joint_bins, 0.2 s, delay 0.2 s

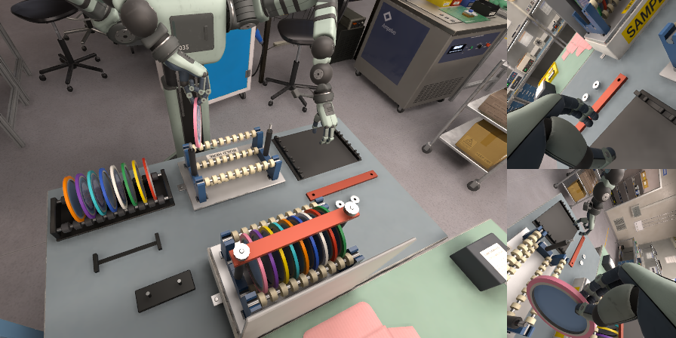R joints 154 34 42 110 23 -25 -78, 495 -97 316, 30 -7 -95, 31 95 3, 3, tips 13 31 105, 20 47 106, 5 46 105, -8 35 50. L joints 132 47 31 106 35 10 -38, 552 300 117, 0 -1 -100, -100 0 0, 41, tips 12 -13 104, 20 -66 105, 5 -66 105, -8 -34 55. Torso joints 767. Base. Camera 1041 -228 734, -55 32 -77, 41 91 9

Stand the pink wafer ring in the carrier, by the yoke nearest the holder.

110 127 119 128 114 132 103 0 128 128 128 128 128 128 128 128 128 128 128 128 128 129 128 129 128 128 128 131 128 128 128 128 128 128 128 128 128 128 128 128 128 128 128 128
